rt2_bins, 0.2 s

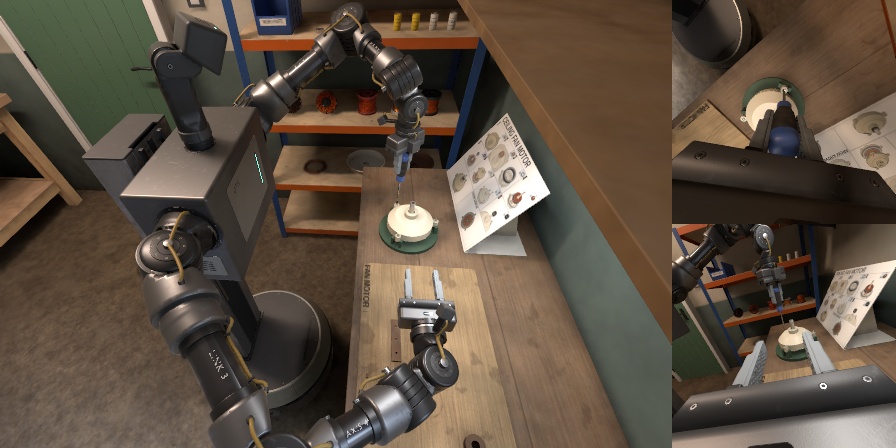R 550 -149 1011, 0 100 -1, 100 0 0, 50. L 522 248 1020, 0 0 -100, 75 66 0, 29. Base. Camera 421 -573 1628, -10 68 -73, 99 10 -4

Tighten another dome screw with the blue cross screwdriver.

0 128 128 128 128 128 128 138 128 128 128 128 128 46 255 128 128 128
